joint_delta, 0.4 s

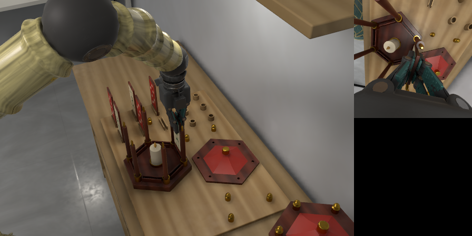R joints 129 25 28 100 -53 -50 -36, 769 -207 175, 0 0 -100, 97 -24 0, 5. Torso joints 641. Base. Camera 274 -974 974, 41 64 -65, 81 -58 -5

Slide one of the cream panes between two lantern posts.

R487495495498495515503495 B500500500
